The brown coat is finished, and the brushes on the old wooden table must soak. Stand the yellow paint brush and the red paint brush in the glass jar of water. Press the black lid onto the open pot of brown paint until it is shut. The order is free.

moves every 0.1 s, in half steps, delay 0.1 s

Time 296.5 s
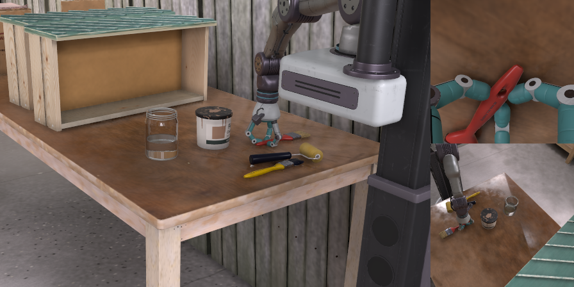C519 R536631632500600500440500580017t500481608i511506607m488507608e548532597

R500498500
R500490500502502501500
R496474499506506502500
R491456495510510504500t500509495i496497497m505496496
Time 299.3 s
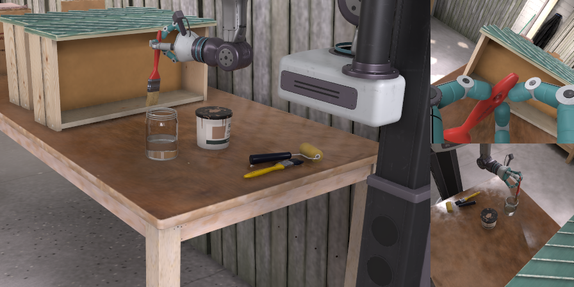C519 R464558608421498561561500579016t500482609i511507609m489507609e514502571

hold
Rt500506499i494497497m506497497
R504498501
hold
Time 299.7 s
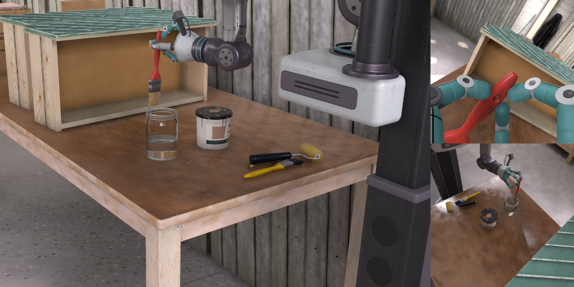C519 R464558608421498561561500579016t500482610i511506609m488507609e514502571

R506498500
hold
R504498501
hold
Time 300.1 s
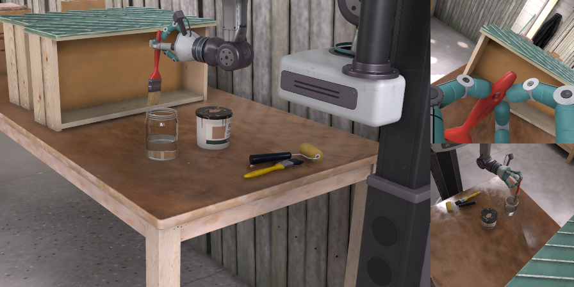C519 R465558608421498561561500579015t500481611i510506609m489506610e515502571

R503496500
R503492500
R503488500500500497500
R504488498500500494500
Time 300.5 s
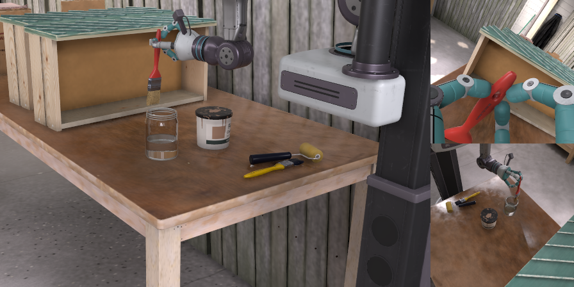C519 R465557608421498561561500579015t500481612i510506609m489506610e515501571

R504492498499500492500
R503498497498500487500
R503514497499500486500
R503530497499500492500
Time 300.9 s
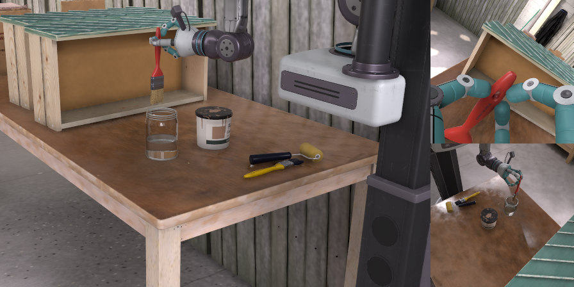C519 R465556608421505561560496580015t500481612i510506609m489506610e516497570

R501548498500500494500
R500560500
R499568502503500497500
R497570500503498497500
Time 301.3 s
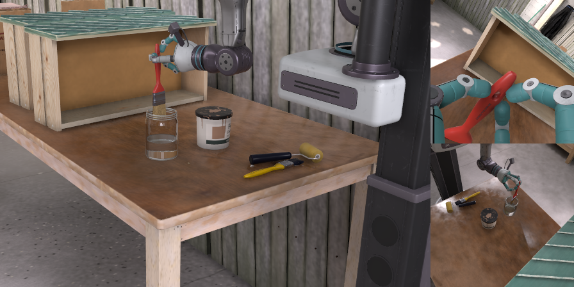C519 R464568607421508560560493580015t500481612i510506609m489506610e514504571

R496568499501498496500t500508496m506497496
R496562499501498493500m505497496
R491550498502498491500m506497496
R486538498502496489500t500509495i494497496m507496495
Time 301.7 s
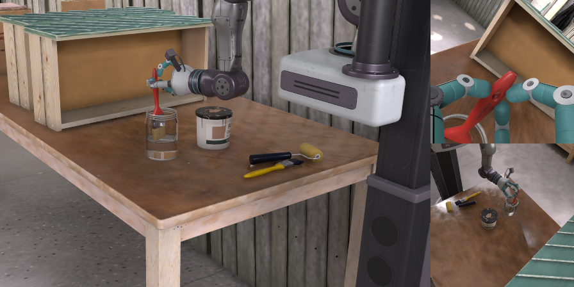C519 R463581607420510560559490580015t500481612i510506609m489506610e512518572

R487528499502496489500t500508496i495497497m506497496
R493518499501498493500t500509495i494497495m507496495
R497506500t500508496i496498496m505497496
Rt500503498i502501499m499501499
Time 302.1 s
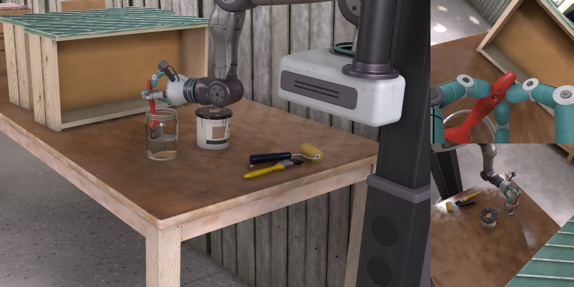C519 R460588607420514558556484581014t500481611i510506609m490506610e511523571

R503496500t500497500i508505501m492504501
R503494500t500495501i511506503m490506502
R503490500501500498500t500494501i511506503m490506502
R503490500t500497500i506504502m494503501
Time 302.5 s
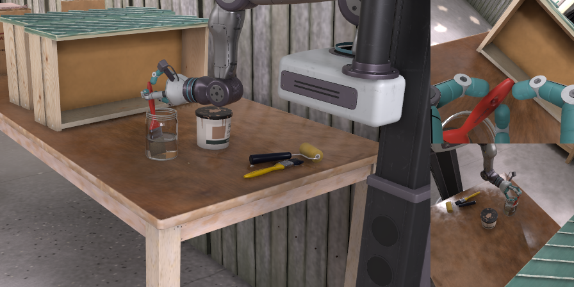C519 R459587607420515558556484581027t500478612i517510611m483510611e511522571

R503494500500500500500t500499499i502501500
hold
hold
hold
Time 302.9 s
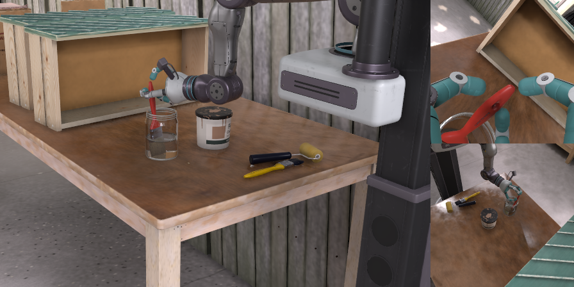C519 R459586607420515558556483582035t500476611i521512611m479512611e511521571

Rm501500500
R506494500498500499500
R508488497497500497500
R515478492494500492500
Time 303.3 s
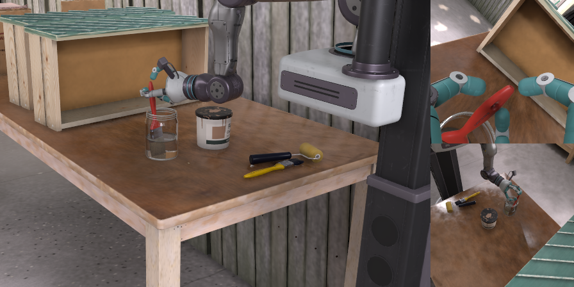C519 R460586607420516558555484582034t500476611i521512611m479512611e511520571

R522468487489500485500
R531466482490498475500
R544476477492496467500
R557498470494492455500t500499500i501500500m499501500
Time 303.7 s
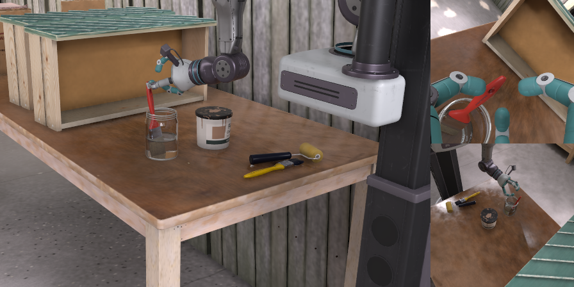C519 R465580603423531556552481583034t500476611i521512611m480512611e512508570

R570524465499486443500
R581544462504480437500t500498500i502501500m498501500
R585558460504474435500
R588566460501468435500t500498500i502501500m498501500
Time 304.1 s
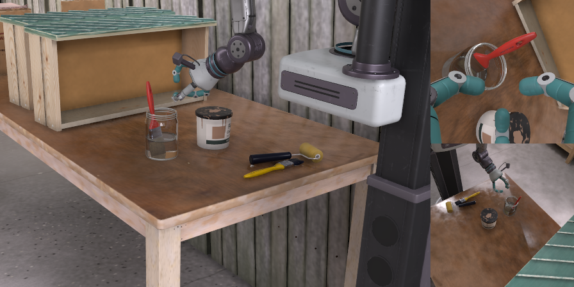C519 R480587595436560548531462587037t500475611i522512611m478513611e516496569

R588566460498466435500i502501500
R588566460494462437500t500498500i502501500m498501500
R589568461490460441500i502501500
R588570463485458444500t500498500m498501500
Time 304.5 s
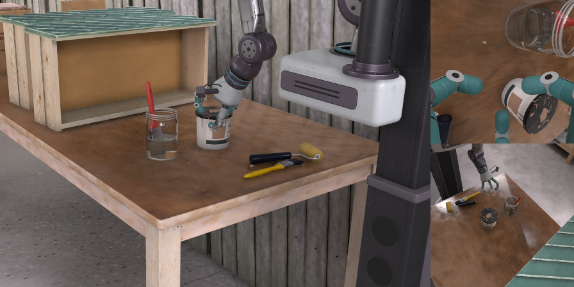C519 R499602586460586533487459590041t500473611i524514611m477514611e517496572

R585572463481458449500
R577572466480460456500
R567566471479466463500
R552552479483474474500
